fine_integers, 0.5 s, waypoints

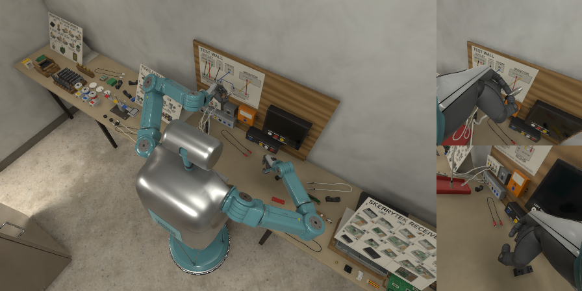R 411 -197 179, -14 22 -96, 84 54 0, 11, tips 18 29 107, 17 66 108, 7 43 74. L 437 71 560, 53 -61 -59, -75 -66 1, 0, tips 19 -35 106, 19 -56 108, 6 -45 62. Base. Camera -267 -345 1418, 45 30 -84, 56 -83 1
41135,-19731,17947,-13944,-25441,-1857,1070,1772,2860,10681,1747,6557,10806,668,4305,7354,43735,7150,55972,22819,-10264,11608,28,1866,-3529,10558,1897,-5565,10764,636,-4550,6222,0,0,0

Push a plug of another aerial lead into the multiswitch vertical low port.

41151,-19734,17935,-13943,-25439,-1856,1077,1733,2860,10641,1742,6529,10828,667,4360,7330,44112,10244,46121,23981,-9242,8326,23,1950,-4298,10154,2021,-4863,10357,638,-4496,6157,-5,3,0
